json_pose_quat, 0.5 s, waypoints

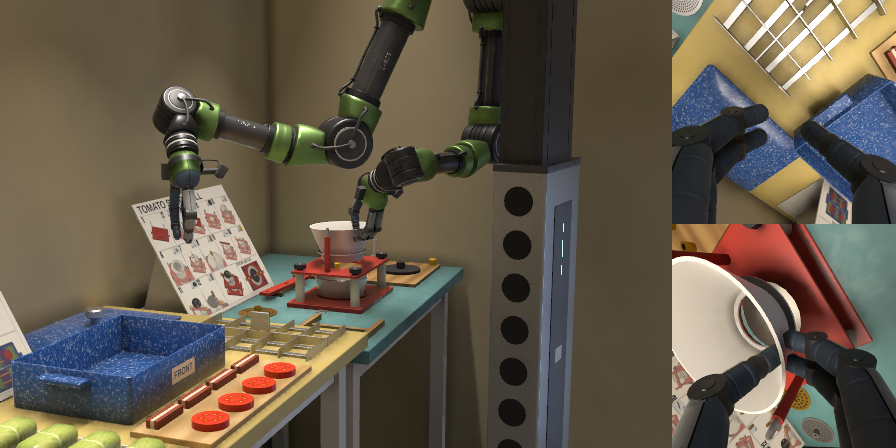R 292 73 174, 39 -16 -91, -84 34 -42, 0, tips 0 -7 144, 12 7 146, -12 6 146. L 353 630 253, 0 0 -100, -79 61 0, 27, tips 0 23 145, 12 -21 147, -12 -21 147. Base. Camera -736 1902 536, 51 -85 -16, -86 -51 0
{"right": {"position": [0.292, 0.073, 0.174], "rotation": [0.120, -0.547, 0.808, -0.181], "gripper": 0.000, "thumb": [0.000, -0.007, 0.144], "index": [0.012, 0.007, 0.146], "middle": [-0.012, 0.006, 0.146]}, "left": {"position": [0.353, 0.630, 0.253], "rotation": [0.002, -0.439, 0.898, 0.001], "gripper": 0.027, "thumb": [0.000, 0.023, 0.145], "index": [0.012, -0.021, 0.147], "middle": [-0.012, -0.021, 0.147]}, "base": [0.000, 0.000, 0.000]}

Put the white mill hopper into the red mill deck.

{"right": {"position": [0.288, 0.075, 0.150], "rotation": [0.132, -0.545, 0.806, -0.190], "thumb": [0.000, 0.021, 0.126], "index": [0.012, -0.017, 0.133], "middle": [-0.012, -0.018, 0.132]}, "left": {"thumb": [0.000, 0.022, 0.146]}}
